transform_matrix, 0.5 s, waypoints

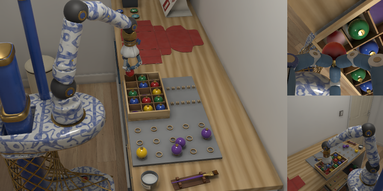R 371 232 116, -1 0 -100, 44 -90 0, 7, tips 0 -14 132, 9 5 132, -9 5 132. Base. Camera 254 -1313 1191, 9 77 -63, 99 -12 0
matrix: 0.900 0.436 -0.011 0.371 0.436 -0.900 -0.003 0.232 -0.012 -0.002 -1.000 0.116; gripper: 0.007; thumb: 0.000 -0.014 0.132; index: 0.009 0.005 0.132; middle: -0.009 0.005 0.132
base: 0.000 0.000 0.000

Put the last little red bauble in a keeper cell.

matrix: 0.900 0.436 -0.020 0.374 0.436 -0.900 -0.002 0.230 -0.019 -0.007 -1.000 0.074; gripper: 0.000; thumb: 0.000 -0.010 0.129; index: 0.002 0.001 0.127; middle: -0.002 0.001 0.127
